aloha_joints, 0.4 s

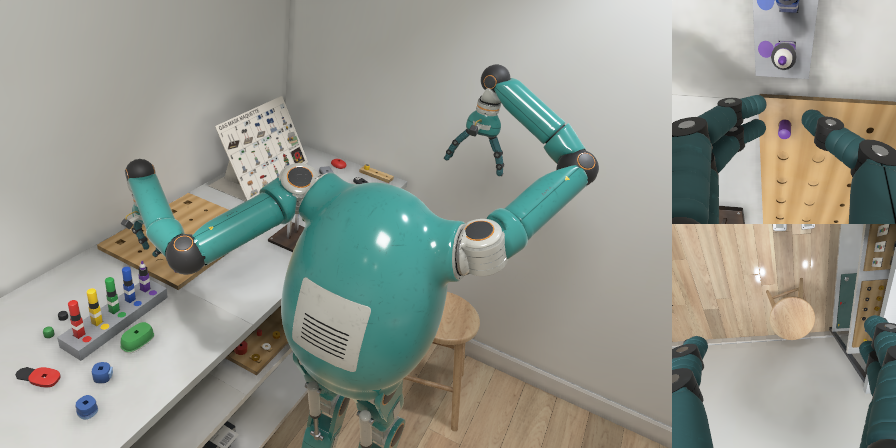R joints 115 51 -52 99 119 -115 -6, 361 -89 1234, 0 0 -100, 0 100 0, 126, tips 0 -75 146, 12 74 147, -12 74 147. L joints -61 22 81 108 -100 107 30, -181 598 936, 1 -5 -100, -2 100 -5, 30, tips 0 24 146, 12 -23 146, -12 -23 147. Torso joints 475. Base. Camera -1047 -434 1896, 74 39 -55, 52 -85 9
[-1.059, 0.391, 1.422, 1.887, -1.753, 1.870, 0.532, 0.23, 0.000, 0.024, 0.146, 0.012, -0.023, 0.146, -0.012, -0.023, 0.147, 2.012, 0.895, -0.899, 1.727, 2.073, -2.014, -0.100, 1.00, 0.000, -0.075, 0.146, 0.012, 0.074, 0.147, -0.012, 0.074, 0.147, 0.475, 0.000, 0.000, 0.000]

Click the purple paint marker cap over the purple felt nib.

[-0.925, 0.422, 1.263, 2.010, -1.894, 1.801, 0.731, 0.24, 0.000, 0.024, 0.146, 0.012, -0.023, 0.147, -0.012, -0.023, 0.147, 2.014, 0.896, -0.898, 1.728, 2.074, -2.015, -0.098, 1.00, 0.000, -0.075, 0.146, 0.012, 0.074, 0.147, -0.012, 0.074, 0.147, 0.475, 0.000, 0.000, 0.000]
